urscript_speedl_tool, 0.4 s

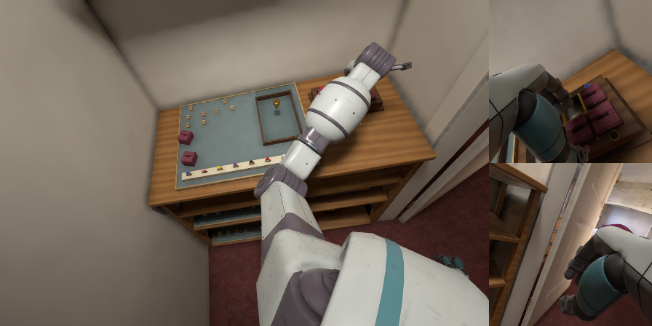R 463 980 151, 18 82 54, 57 -53 62, 30, tips 21 33 154, 30 83 155, 6 83 154. L 295 725 737, 1 100 2, 7 2 -100, 70, tips 21 -11 153, 30 -102 154, 6 -101 154. Base. Camera 1604, -15 83 53, 98 18 0

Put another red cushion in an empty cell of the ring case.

speedl(in_tool([0.000, 0.000, 0.000, 0.00, 0.00, 0.00]), a=5) # right
rq_move(191) # right
set_thumb([0.000, 0.000, 0.000]) # right
set_index([0.000, 0.000, 0.000]) # right
set_middle([0.000, 0.000, 0.000]) # right
speedl(in_tool([-0.190, 0.044, -0.084, 0.01, 0.00, 0.10]), a=5) # left
rq_move(112) # left
set_thumb([0.000, -0.011, 0.000]) # left
set_index([0.000, 0.000, 0.000]) # left
set_middle([0.000, 0.000, 0.000]) # left
set_base([0.000, 0.000, 0.000])
